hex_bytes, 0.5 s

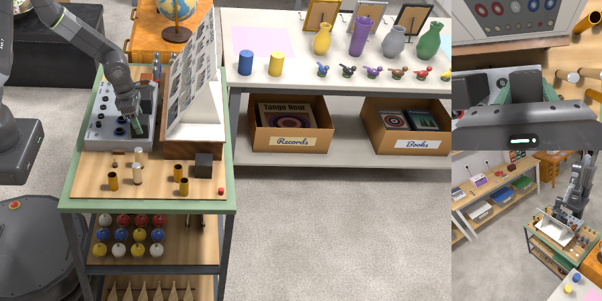R -216 964 1144, 26 97 1, 4 0 -100, 56. Base. Camera 1068, 5 68 73, 100 -7 0

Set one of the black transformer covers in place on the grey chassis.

8087FF80E8067FE7E55BB800800800
